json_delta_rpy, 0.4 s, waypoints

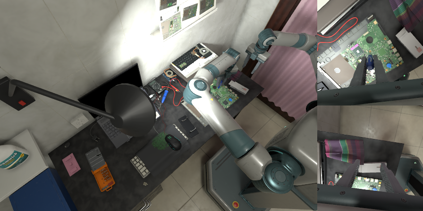R 497 -347 148, 0 0 -100, -100 1 0, 60. L 551 -136 116, 0 0 -100, -49 -87 0, 19. Base. Camera 252 577 1131, 39 -27 -88, -65 -76 -5

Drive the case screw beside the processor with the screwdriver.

{"right": {"position": {"x": 0.1, "y": -0.1, "z": -0.3}}, "left": {"position": {"x": -1.0, "y": -1.9, "z": -2.1}, "rotation": {"roll": -0.3, "pitch": -0.2, "yaw": -58.5}, "grip": 0.00}}
